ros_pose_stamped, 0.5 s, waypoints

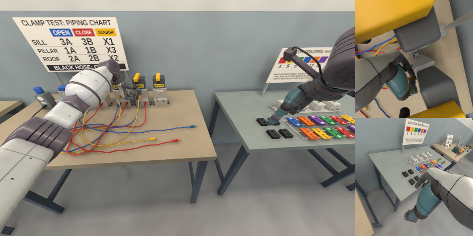R 539 -392 258, 14 17 -98, 50 -86 -7, 60, tips 22 3 153, 21 113 154, 9 54 92. L 998 195 98, 23 -83 -51, 2 -52 85, 0, tips 21 -44 134, 27 -71 136, 9 -56 79. Base. Head -4 40. Camera 225 -6 532, 76 -5 -64, -7 -100 0
right_pose: {position: {x: 0.5392, y: -0.3924, z: 0.2582}, orientation: {x: -0.961, y: -0.253, z: -0.092, w: 0.063}}
right_gripper: {position: 0.0604}
right_thumb: {thumb_x: 0.0216, thumb_y: 0.0025, thumb_z: 0.1528}
right_index: {index_x: 0.0214, index_y: 0.1129, index_z: 0.1545}
right_middle: {middle_x: 0.0090, middle_y: 0.0538, middle_z: 0.0923}
left_pose: {position: {x: 0.9982, y: 0.1954, z: 0.0982}, orientation: {x: 0.868, y: 0.067, z: 0.096, w: 0.483}}
left_gripper: {position: 0.0000}
left_thumb: {thumb_x: 0.0212, thumb_y: -0.0440, thumb_z: 0.1337}
left_index: {index_x: 0.0270, index_y: -0.0707, index_z: 0.1362}
left_middle: {middle_x: 0.0089, middle_y: -0.0556, middle_z: 0.0786}
base: {forward: 0.0000, left: 0.0000, turn_left: 0.000}
head: {pan: -0.070, tilt: 0.699}

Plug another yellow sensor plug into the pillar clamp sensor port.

right_pose: {position: {x: 0.5402, y: -0.3923, z: 0.2574}, orientation: {x: -0.961, y: -0.253, z: -0.091, w: 0.063}}
right_gripper: {position: 0.0607}
right_thumb: {thumb_x: 0.0215, thumb_y: 0.0026, thumb_z: 0.1528}
right_index: {index_x: 0.0214, index_y: 0.1131, index_z: 0.1545}
right_middle: {middle_x: 0.0090, middle_y: 0.0542, middle_z: 0.0919}
left_pose: {position: {x: 0.9948, y: 0.1959, z: 0.0989}, orientation: {x: 0.868, y: 0.067, z: 0.096, w: 0.483}}
left_gripper: {position: 0.0012}
left_thumb: {thumb_x: 0.0212, thumb_y: -0.0419, thumb_z: 0.1337}
left_index: {index_x: 0.0269, index_y: -0.0717, index_z: 0.1363}
left_middle: {middle_x: 0.0089, middle_y: -0.0557, middle_z: 0.0790}
base: {forward: 0.0004, left: 0.0001, turn_left: 0.000}
